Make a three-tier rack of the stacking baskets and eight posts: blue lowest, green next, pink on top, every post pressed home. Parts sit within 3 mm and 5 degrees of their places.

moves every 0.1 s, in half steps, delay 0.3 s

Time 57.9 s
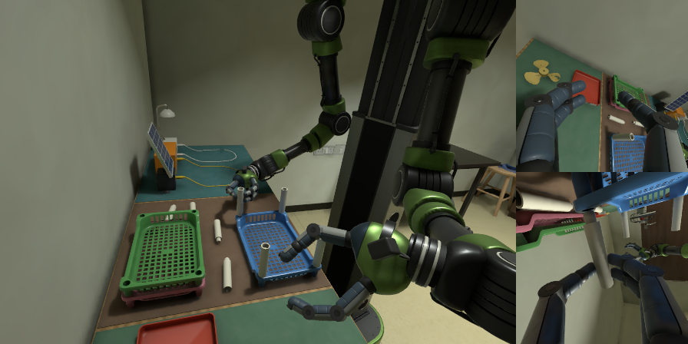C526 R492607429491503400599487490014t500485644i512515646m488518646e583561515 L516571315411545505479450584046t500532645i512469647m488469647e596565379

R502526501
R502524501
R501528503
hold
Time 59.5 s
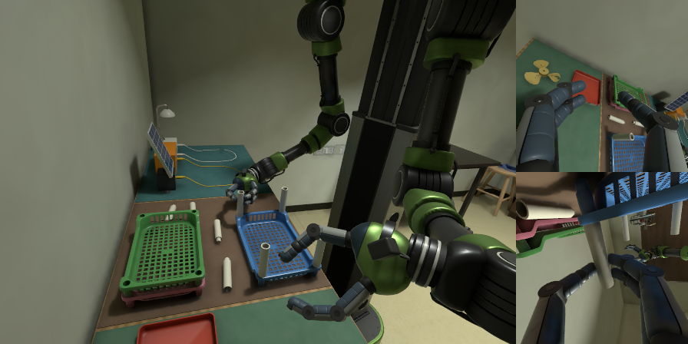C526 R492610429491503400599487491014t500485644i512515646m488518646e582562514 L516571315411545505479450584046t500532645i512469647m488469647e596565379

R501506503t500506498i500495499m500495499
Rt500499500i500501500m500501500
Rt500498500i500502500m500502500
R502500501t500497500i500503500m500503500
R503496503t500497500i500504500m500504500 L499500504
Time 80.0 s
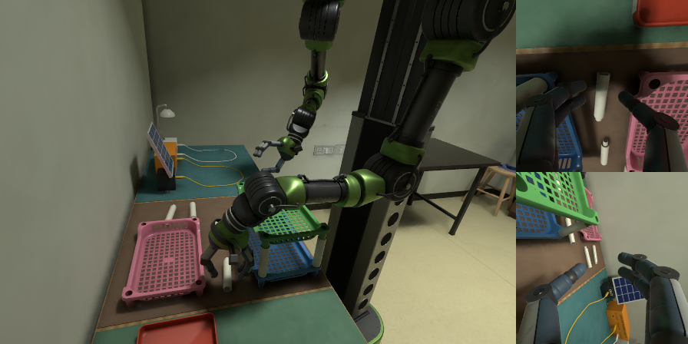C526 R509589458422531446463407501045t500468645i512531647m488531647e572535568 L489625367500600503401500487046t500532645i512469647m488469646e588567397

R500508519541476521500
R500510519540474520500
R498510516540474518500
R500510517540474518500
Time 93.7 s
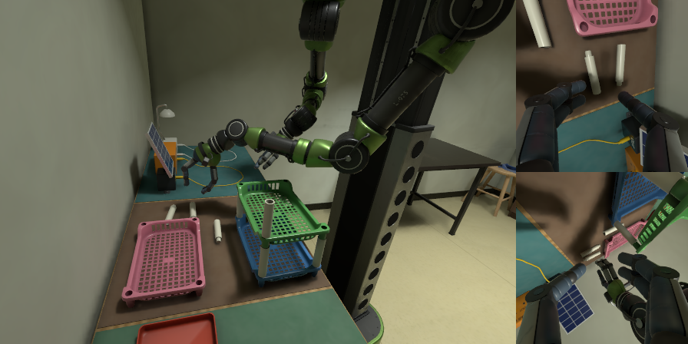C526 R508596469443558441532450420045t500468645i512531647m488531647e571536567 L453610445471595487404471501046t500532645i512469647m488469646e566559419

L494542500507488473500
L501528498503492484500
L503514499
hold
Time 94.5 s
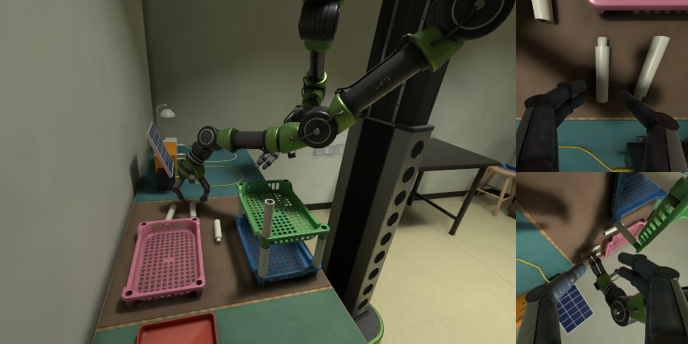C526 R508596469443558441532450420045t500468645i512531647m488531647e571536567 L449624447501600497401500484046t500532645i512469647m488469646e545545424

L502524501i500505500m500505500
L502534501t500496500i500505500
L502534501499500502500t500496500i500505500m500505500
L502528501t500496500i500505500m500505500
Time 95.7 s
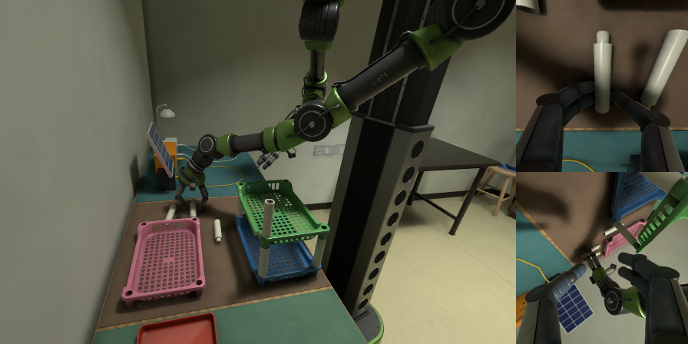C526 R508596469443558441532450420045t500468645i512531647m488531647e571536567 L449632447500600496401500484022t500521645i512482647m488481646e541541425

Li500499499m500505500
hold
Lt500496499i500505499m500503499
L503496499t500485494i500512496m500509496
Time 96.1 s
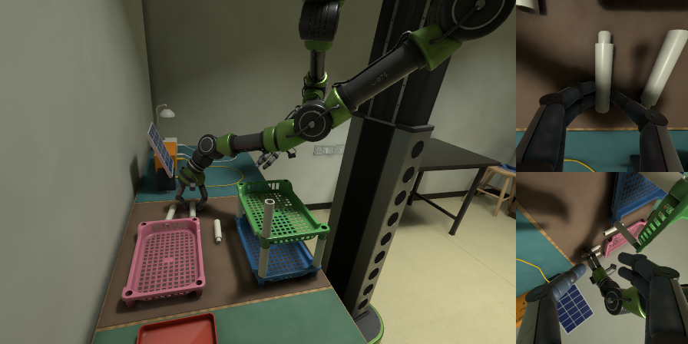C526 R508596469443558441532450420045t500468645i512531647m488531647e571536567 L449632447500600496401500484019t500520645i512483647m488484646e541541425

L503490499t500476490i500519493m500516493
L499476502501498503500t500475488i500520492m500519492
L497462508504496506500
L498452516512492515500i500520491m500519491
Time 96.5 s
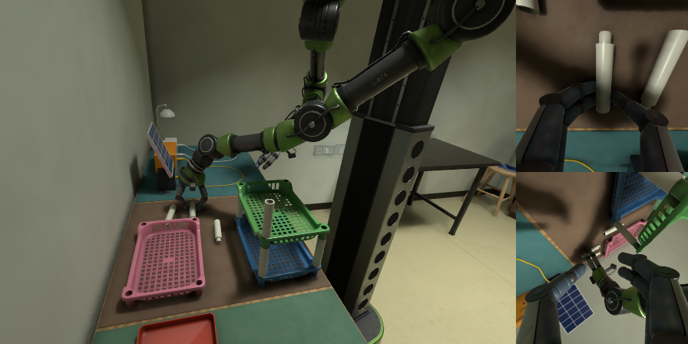C526 R508596469443558441532450420045t500468645i512531647m488531647e571536567 L449632447500600496401500484016t500518645i512485646m488486646e541541425

L505446523519488526500
L517442525527486533500
L528436523530484536500
L543432517532486537500
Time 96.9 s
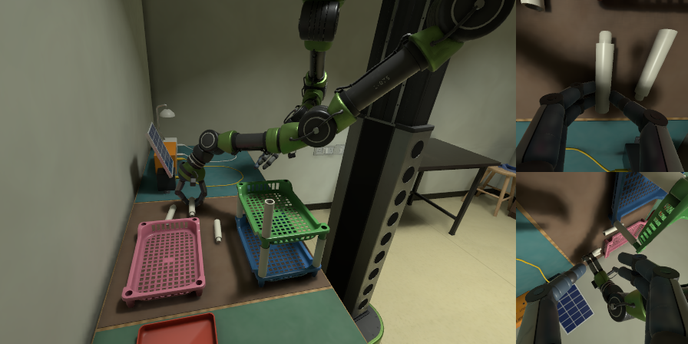C526 R508596469443558441532449420045t500468645i512531647m488531647e571536567 L448626449496600499402496481014t500517644i512485646m488486646e545545424

L555426513534486537500
L569422507534486537500
L579418504536488536500
L592416498539490535500
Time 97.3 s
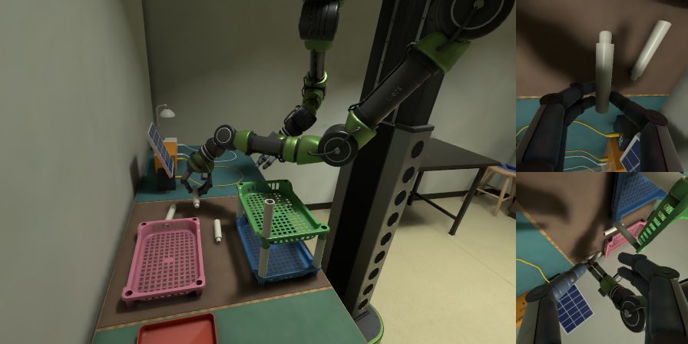C526 R508596469443558441532450420045t500468645i512531647m488531647e571536567 L452616453477596514406481472014t500517644i512485646m488486646e560556420

L599414495539490533500
L610412490540492531500
L615412487541494529500
L620414483542496525500
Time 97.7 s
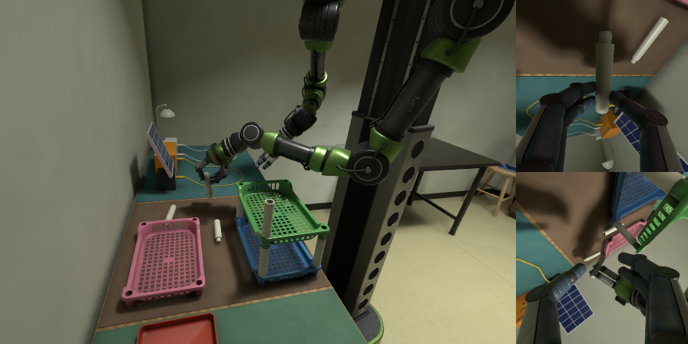C526 R508596469443558441532449420045t500468645i512531647m488531647e571536567 L464604454457586529413470461014t500517644i512485646m488486646e580565413

L624418480543498523500
L627422477543502522500t500478490i500521490
L628426475543502522500
L629432471545504518500
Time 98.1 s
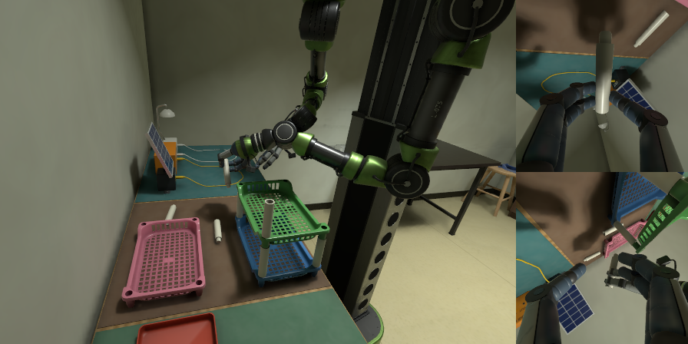C526 R508596469443558441532449420045t500468645i512531647m488531647e571536567 L481590452444570544420466451014t500517644i512485646m488486646e602569404

L628436467545504516500
L627446464548506515500
L621454462550506513500
L611468461551506512500
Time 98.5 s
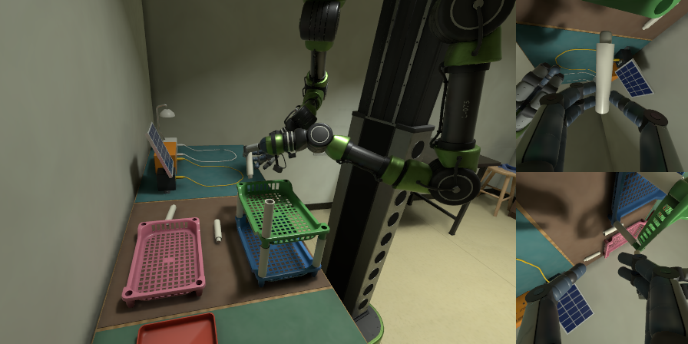C526 R508596469443558441532450420045t500468645i512531647m488531647e571536567 L500578449437552558423470444014t500517644i512485646m488486646e625566394

L597480458552506510500
L582498461552506508500
L566510464550504507500
L544522471540502506500
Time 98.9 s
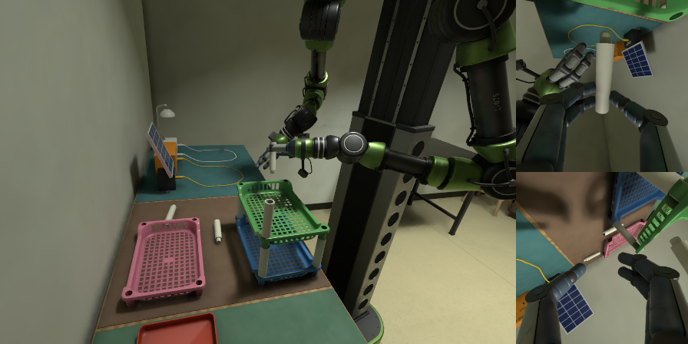C526 R508596469443558441532450420045t500468645i512531647m488531647e571536567 L519571443436530571423480439014t500517644i512485646m488486646e648557388

L525528477530500506500
L510522484
L503514491
hold
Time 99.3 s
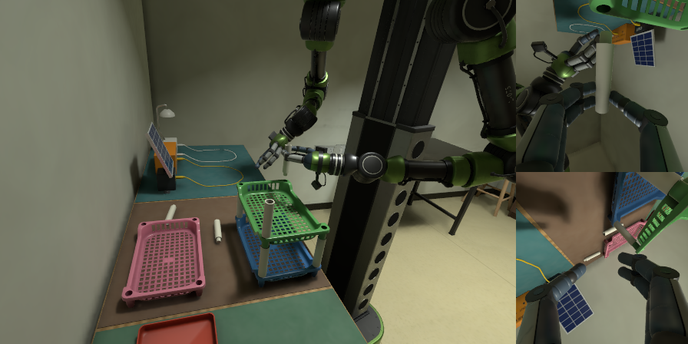C526 R508596469443558441532450420045t500468645i512531647m488531647e571536567 L529572438437509577423492437014t500517644i512485646m488486646e661549396

hold
hold
hold
hold
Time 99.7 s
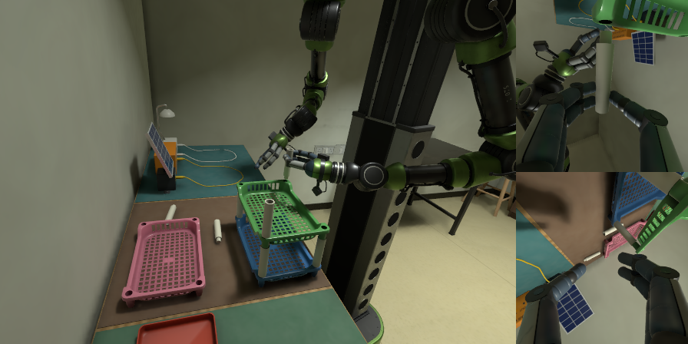C526 R508596469443558441532450420045t500468645i512531647m488531647e571536567 L530574437436504577423494437014t500517644i512485646m488486646e662549399

hold
L499500497
hold
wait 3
L497504501
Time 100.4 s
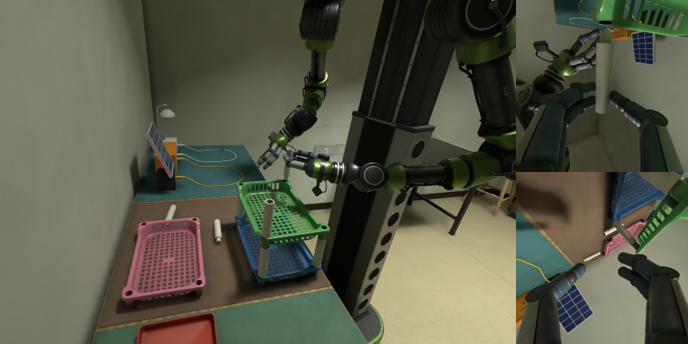C526 R508596469443558441532450420045t500468645i512531647m488531647e571536567 L530574437436504577423494437014t500517644i512485646m488486646e661549400

L496508505501500498500
L496510505
L499512504
L500512500
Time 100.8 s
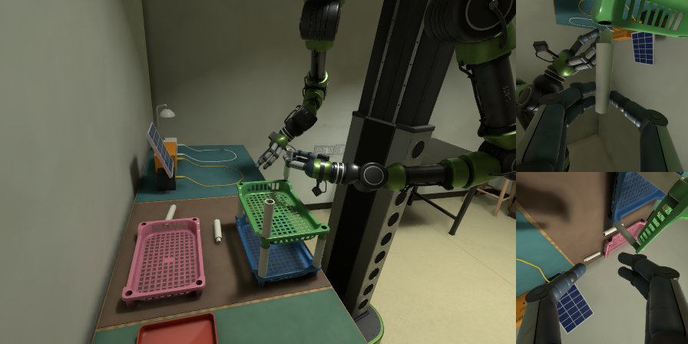C526 R508596469443558441532450420045t500468645i512531647m488531647e571536567 L530574437436504577423494437014t500517644i512485646m488486646e661549400

L500514500
L500516500
L500520500
L499524497
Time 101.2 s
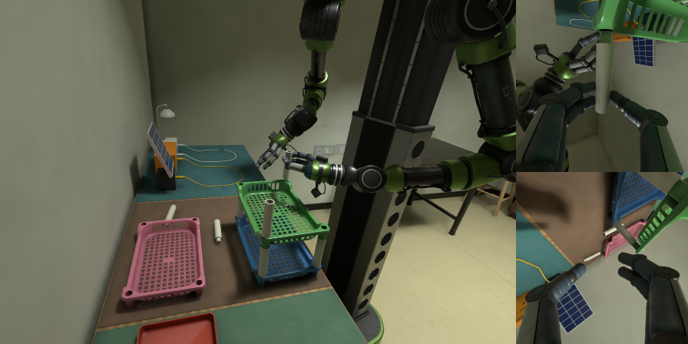C526 R508596469443558441532450420045t500468645i512531647m488531647e571536567 L529576437436504577423495437014t500517644i512485646m488486646e661550398

L499526497
L499526497t500479491i500522490
L500530500
L501530498499498497500
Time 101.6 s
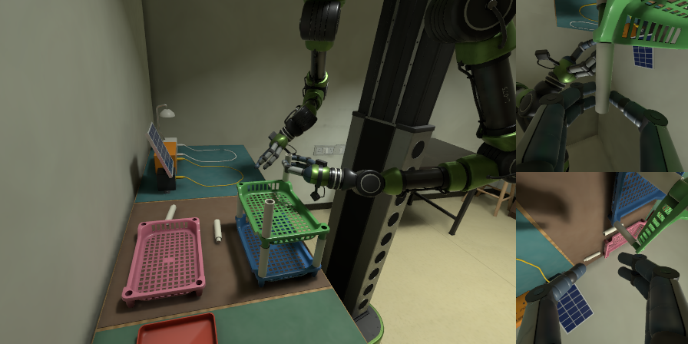C526 R508596469443558441532450420045t500468645i512531647m488531647e571536567 L529579437436504577423495437014t500517644i512485646m488486646e660550398

L499526497t500477489i500519492m500518492
L499516497
L499508497
L501500498
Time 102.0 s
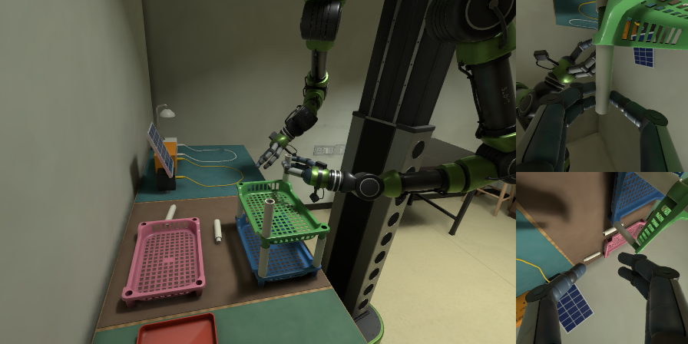C526 R509596469443558441532450420045t500468645i512531647m488531647e571536567 L529579438436502577423494436014t500517644i512485646m488487646e659551398

L499494497
L499492497
hold
hold
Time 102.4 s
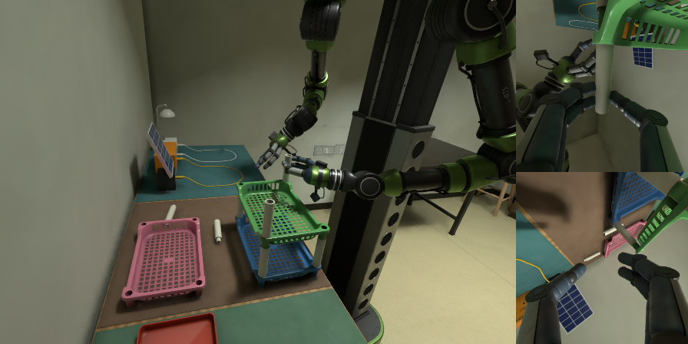C526 R509596469443558441532450420045t500468645i512531647m488531647e571536567 L529579437436503577423495436014t500517644i512485646m488486646e659551398

hold
L500498500
hold
hold
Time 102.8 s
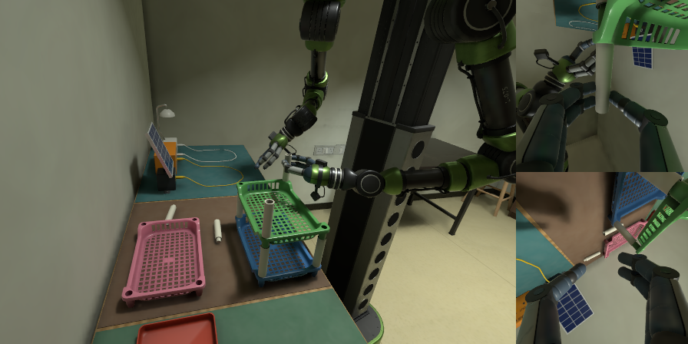C526 R508596469443558441532450420045t500468645i512531647m488531647e571536567 L529578437436504577423495436014t500517644i512485646m488486646e660550398

hold
L500504500t500482492i500515494m500514494
L500508500t500494498i500505498m500505498
Lt500501500i500499500m500499500
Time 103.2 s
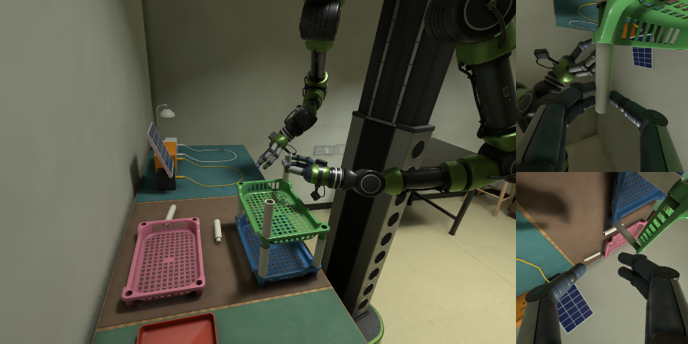C526 R508596469443558441532450420045t500468645i512531647m488531647e571536567 L529578437436504577423495436014t500517644i512485646m488486646e660550398

Lt500502500i500498500m500498500
Lt500503500i500497500m500497500
R497500497502500501500 L501496496t500504500i500496500m500496500
R479506486508498501500 L509482486501500503500t500514501i500487500m500486500
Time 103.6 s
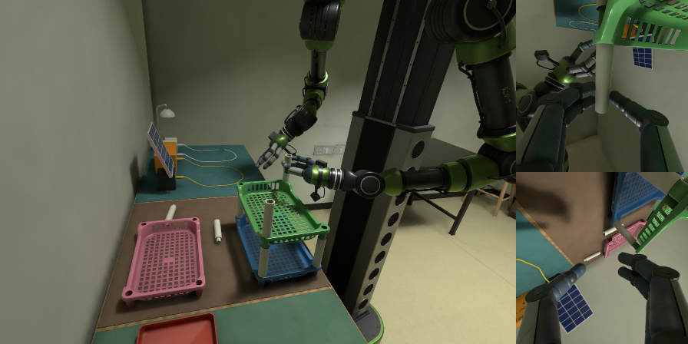C526 R508596469443558441532450420045t500468645i512531647m488531647e571536567 L529579437436504577423495436018t500518644i512484646m488485646e660550398

R458512475515496499500 L519460475502500507500t500511501
R425518459522490499500 L521426478503500516500
R398522447528482499500 L515394486502502524500m500495500
R377524440531474502500 L505370487501500532500i500498500
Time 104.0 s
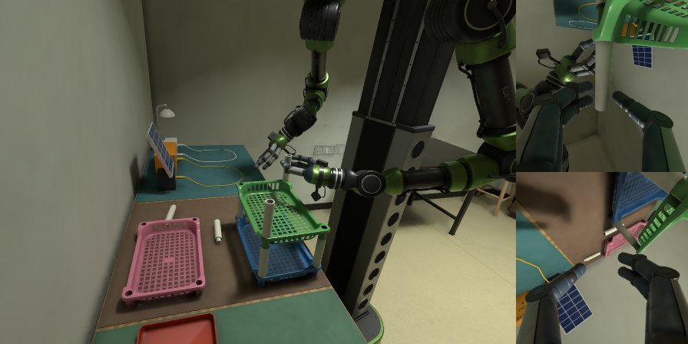C526 R507596468443559442532451419045t500468645i512531647m488531647e572537566 L530578436436503577423495436034t500527645i512476646m488477646e660550399

R367524438533468503500 L494360475499494538500
R366524440532464505500 L485364459496488541500
R372524442533460503500 L479372446494482542500
R381524446533460503500 L475386432490478545500
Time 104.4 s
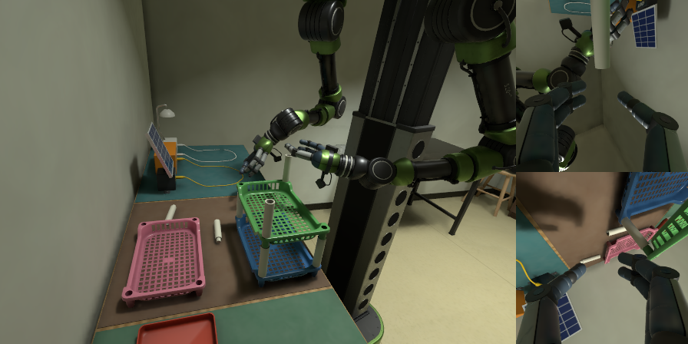C526 R492600459449567446541463416045t500468645i512531647m488531647e585550542 L532561434436495577425485436045t500531645i512470646m488470646e664547405

R390524446533460503500 L474400423488476545500
R397522449534460501500 L472416416485474543500
R403522451532460501500 L474430412481474542500
R408522455532460499500 L472442410477472541500
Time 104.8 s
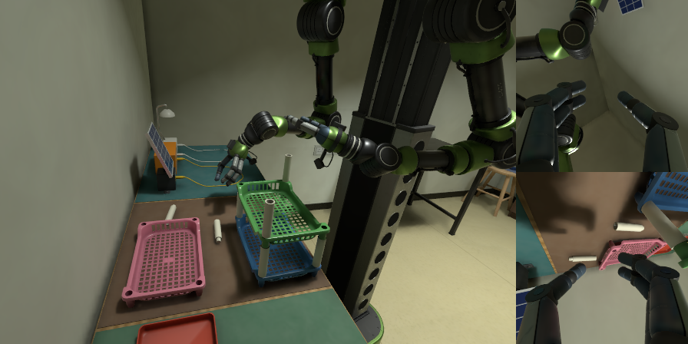C526 R475604451458574448556476421045t500468645i512531647m488531647e575563520 L529543427432484572434469431045t500531645i512469646m488470646e663547414

R413522457532460499500 L471452407475472540500
R421522459532460499500 L472462405472472537500
R427520461533460497500 L473470403469474534500
R432520463533460497500 L475478402466474530500
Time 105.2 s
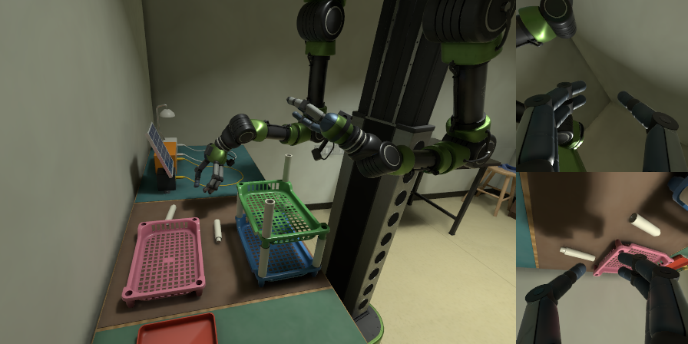C526 R458608442470584454575491434045t500468645i512531647m488531647e560568507 L525530411427474563457446428045t500531645i512469646m488470646e653552425

R437520467534460495500 L475486402465474528500
R445520470532460494500 L476494400462474525500
R448520473532460494500 L476500400460474522500
R455520476532460494500 L477508397457474519500
